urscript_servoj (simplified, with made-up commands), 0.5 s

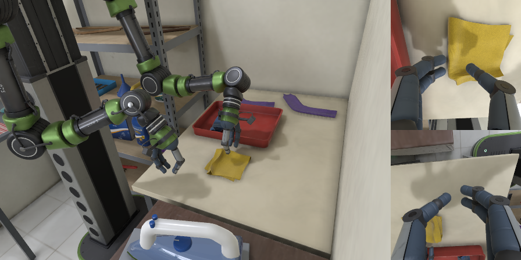R joints -30 -12 122 -19 -74 -150, 406 -72 62, 0 1 -100, -100 0 0, 15, tips 0 -17 146, 12 16 146, -12 16 147. L joints 1 10 92 45 -98 98, 527 136 33, 0 -8 -100, 1 -100 8, 33, tips 0 26 146, 12 -24 147, -12 -24 146. Torso joints 660. Base. Camera 828 -572 592, -45 72 -53, 88 47 -11
right: servoj([-0.5274, -0.2132, 2.1223, -0.3380, -1.2928, -2.6262])
right: rq_move(224)
right: set_thumb([0.000, -0.017, 0.146])
right: set_index([0.012, 0.016, 0.146])
right: set_middle([-0.012, 0.016, 0.147])
left: servoj([0.0105, 0.1721, 1.5976, 0.7920, -1.7111, 1.7066])
left: rq_move(189)
left: set_thumb([0.000, 0.026, 0.146])
left: set_index([0.012, -0.024, 0.147])
left: set_middle([-0.012, -0.024, 0.146])
set_torso([0.660])
set_base([0.000, 0.000, 0.0000])

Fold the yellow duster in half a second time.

right: rq_move(223)
right: set_thumb([0.000, -0.016, 0.145])
right: set_middle([-0.012, 0.015, 0.147])
left: servoj([-0.0300, 0.1776, 1.6205, 0.7089, -1.7175, 1.7443])
left: rq_move(186)
left: set_thumb([0.000, 0.026, 0.145])
left: set_index([0.012, -0.025, 0.147])
left: set_middle([-0.012, -0.025, 0.146])
set_base([0.000, 0.000, 0.0003])
